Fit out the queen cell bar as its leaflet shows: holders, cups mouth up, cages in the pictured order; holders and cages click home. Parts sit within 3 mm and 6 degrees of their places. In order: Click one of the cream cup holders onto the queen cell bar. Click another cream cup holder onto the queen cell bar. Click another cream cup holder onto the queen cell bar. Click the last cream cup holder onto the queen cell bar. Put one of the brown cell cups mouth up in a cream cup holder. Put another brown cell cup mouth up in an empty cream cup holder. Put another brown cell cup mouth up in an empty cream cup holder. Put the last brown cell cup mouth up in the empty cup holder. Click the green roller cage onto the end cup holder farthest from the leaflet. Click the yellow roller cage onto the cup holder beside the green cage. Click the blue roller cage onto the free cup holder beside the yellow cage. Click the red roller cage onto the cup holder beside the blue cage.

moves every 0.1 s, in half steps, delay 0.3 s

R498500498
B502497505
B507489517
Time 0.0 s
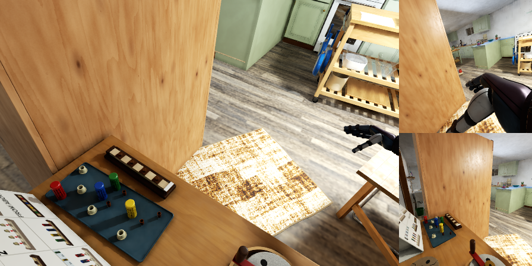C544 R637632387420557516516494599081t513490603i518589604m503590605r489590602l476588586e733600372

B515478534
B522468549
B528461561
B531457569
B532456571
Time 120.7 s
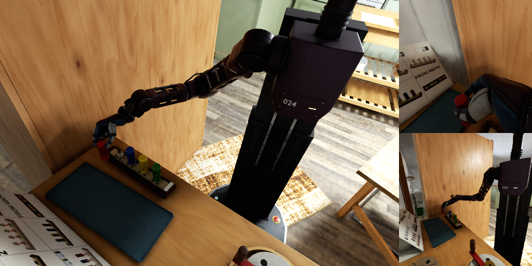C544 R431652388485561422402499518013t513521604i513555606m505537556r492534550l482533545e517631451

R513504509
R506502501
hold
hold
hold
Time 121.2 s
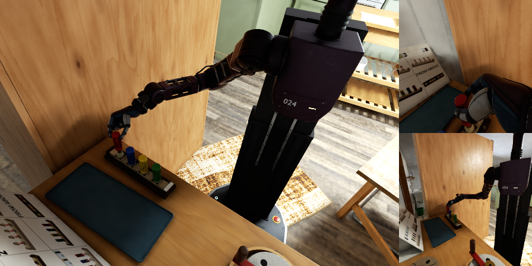C544 R439651396486561422402500518013t513521604i513555606m505538553r492535547l482535543e527627460

hold
hold
R500502496
hold
R502500496
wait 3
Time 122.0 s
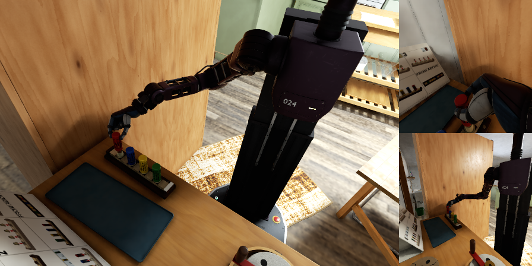C544 R439652396486561422402500518013t513521604i513555606m505538553r492536547l482535543e527627460

R500504496
R500510496
R500518496
R500522496
R500524498
R502524498
R502522498
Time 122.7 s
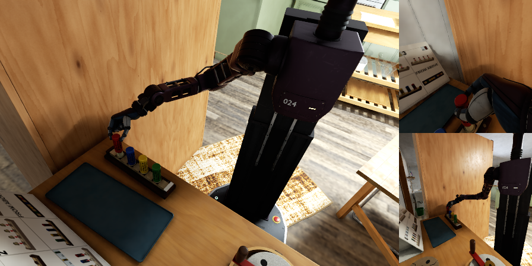C544 R439654395486561422402500518013t513521604i513555606m505538553r492536547l482535543e527628460

R502520498
R502518498
R502514498
hold
hold
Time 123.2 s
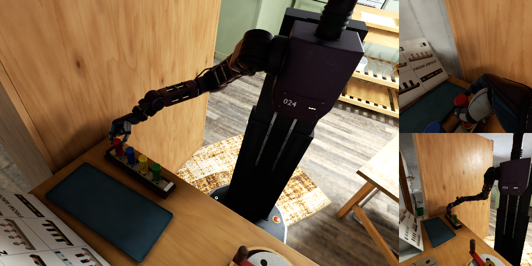C544 R439660395486561422402500518013t513521604i513555606m505538553r492536547l482535543e527629459

hold
R500498496
R500494498
R500494498
hold
hold
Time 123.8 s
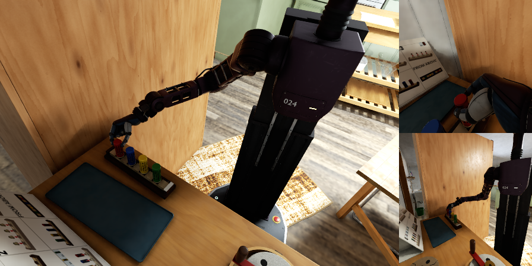C544 R439661396486561422402500518014t514520604i513555605m505538553r492536547l482535543e527629459

hold
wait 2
R502500498t501507499i500494499
R502502498t501500500i501500500
Rt500498500i500502500
R500502498t500496500i501504500
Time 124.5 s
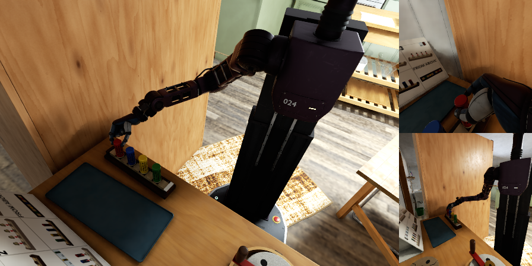C544 R439660395486561422402500518014t513520604i513555605m505538553r492536547l482535543e527629459

Rt500490500i500512500m500499502r500500501l500500501
Rt500488500i500512500m500499506r500497503l500500503
R504492500500502500500t500494500m500498506r500499505l500499503
R509478505500506500500t500499500m500499506r500499503l501498504
R518460516498512500500m500500504r500500502l500499503
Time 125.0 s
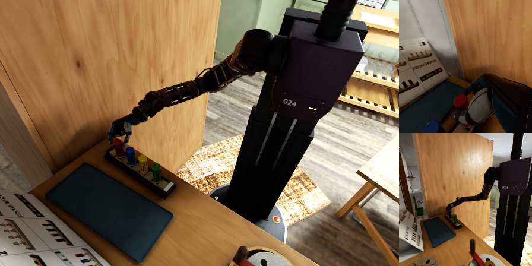C544 R439661396486561422402500518025t513513605i513563606m505537554r492535547l482535543e527629459

R525444527498518500500m500501503r500500502l500500501
R532432539496522500500l500500501
R535426545496524502500r500500502l500500501
R535432543496522502500m500500501r500500502
R530444535498518502500l500500501
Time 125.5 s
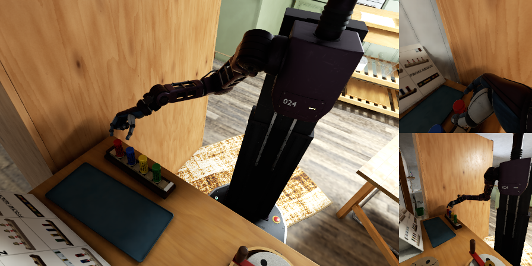C544 R442652400479560423404500527031t513510605i513569606m505536561r492534552l482534548e533631458

R521462524498514500500r500500502l501499502
R511478513498508500500
R504488504
hold
R502498498
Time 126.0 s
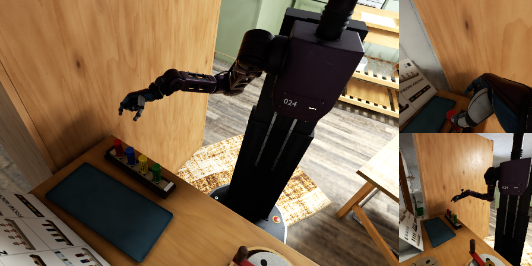C544 R449638409466558426409500542031t513510605i513569606m505536562r492534555l482533550e544632459

hold
hold
hold
hold
hold
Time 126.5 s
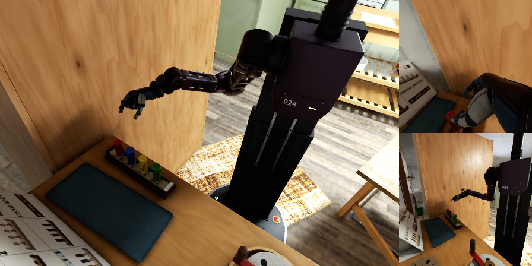C544 R449637410466557426409500542031t513510605i513569606m505536562r492534556l482532550e545632459

hold
hold
hold
hold
hold
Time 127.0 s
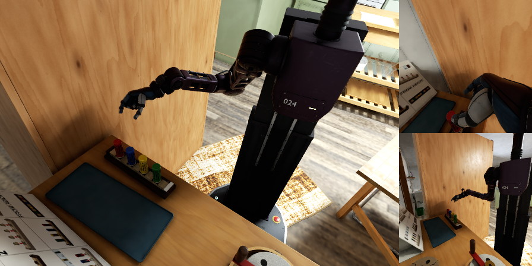C544 R449637410466557426409500542031t513510605i513569606m505536562r492534556l482532550e545632459

done
